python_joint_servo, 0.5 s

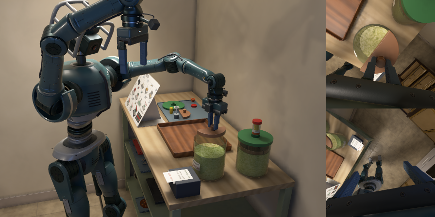R joints 155 18 -144 49 -31 115 -166, 451 -257 1473, 0 0 -100, 0 -100 0, 110. L joints 105 17 -111 54 -69 85 96, 605 155 1120, 0 0 -100, 89 -46 0, 23. Torso joints 500. Base. Camera 948 -1095 1721, -40 84 -38, 90 43 0
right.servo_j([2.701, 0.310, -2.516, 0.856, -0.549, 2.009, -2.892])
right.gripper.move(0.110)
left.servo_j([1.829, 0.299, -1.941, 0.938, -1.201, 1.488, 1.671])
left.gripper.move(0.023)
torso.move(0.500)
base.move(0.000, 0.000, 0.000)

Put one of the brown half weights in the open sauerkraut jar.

right.servo_j([2.702, 0.311, -2.516, 0.858, -0.549, 2.008, -2.891])
left.servo_j([1.737, 0.284, -1.960, 0.937, -1.238, 1.394, 1.686])
left.gripper.move(0.014)
